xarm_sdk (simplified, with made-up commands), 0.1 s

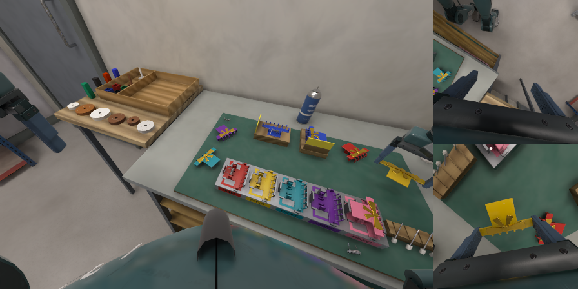R 379 -532 925, 0 -1 -100, 76 65 -1, 100. L 309 342 1105, 0 0 -100, 0 100 0, 110. Base. Head 0 46. Camera 110 0 1310, 70 0 -72, 0 -100 0
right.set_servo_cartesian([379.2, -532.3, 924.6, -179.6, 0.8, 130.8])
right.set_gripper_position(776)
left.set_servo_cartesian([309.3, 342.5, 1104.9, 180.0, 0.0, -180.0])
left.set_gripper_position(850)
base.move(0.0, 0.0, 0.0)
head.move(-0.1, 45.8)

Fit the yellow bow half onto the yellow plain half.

right.set_servo_cartesian([377.6, -471.8, 927.2, -180.0, 0.3, 120.8])
right.set_gripper_position(716)
left.set_servo_cartesian([309.5, 342.4, 1104.9, 180.0, 0.0, -180.0])
base.move(-0.1, -0.1, 0.0)
head.move(0.0, 45.8)
